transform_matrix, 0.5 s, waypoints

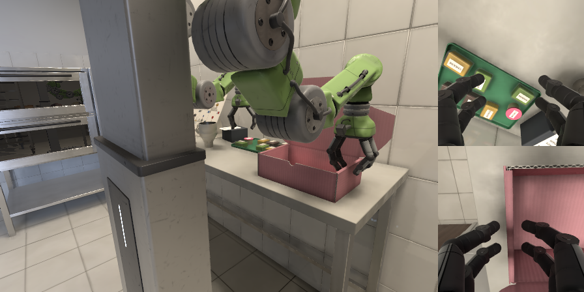R 394 -197 80, 4 0 -100, 0 100 0, 30, tips 18 -23 146, 18 23 146, -18 23 147, -18 -23 146. L 483 311 132, 8 2 -100, -50 87 -2, 76, tips 18 46 147, 18 -46 147, -18 -46 147, -18 45 147. Base. Camera -269 -425 315, 61 75 -26, 77 -64 -4
right matrix: -0.999 0.000 0.038 0.394 0.000 1.000 0.002 -0.197 -0.038 0.002 -0.999 0.080; gripper: 0.030; thumb: 0.018 -0.023 0.146; index: 0.018 0.023 0.146; middle: -0.018 0.023 0.147; ring: -0.018 -0.023 0.146
left matrix: -0.865 -0.495 0.081 0.483 -0.495 0.869 0.024 0.311 -0.082 -0.019 -0.996 0.132; gripper: 0.076; thumb: 0.018 0.046 0.147; index: 0.018 -0.046 0.147; middle: -0.018 -0.046 0.147; ring: -0.018 0.045 0.147
base: 0.000 0.000 0.000

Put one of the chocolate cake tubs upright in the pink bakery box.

right matrix: -0.999 0.001 0.033 0.412 0.001 1.000 -0.004 -0.245 -0.033 -0.004 -0.999 0.120; gripper: 0.032; thumb: 0.018 -0.024 0.146; index: 0.018 0.024 0.146; middle: -0.018 0.024 0.146; ring: -0.018 -0.024 0.146
left matrix: -0.387 -0.914 0.119 0.597 -0.903 0.402 0.152 0.229 -0.187 -0.049 -0.981 0.102; thumb: 0.018 0.046 0.146; index: 0.018 -0.046 0.146; middle: -0.018 -0.046 0.146; ring: -0.018 0.046 0.146
base: 0.001 0.000 0.000
